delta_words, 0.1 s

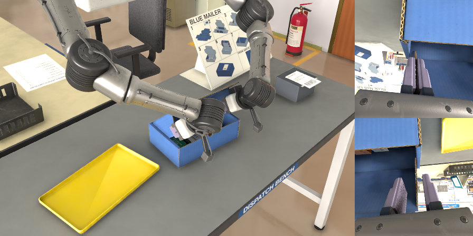R -4 682 907, -44 67 60, -76 8 -64, 30. L 152 715 1067, -44 67 60, -84 -8 -53, 2. Base. Camera 1648, -1 58 81, 100 2 0

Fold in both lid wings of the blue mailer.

R right 21 up 31 near 26 tipaway 0 close 30 L right 0 tipaway 0 close 1 B500500500
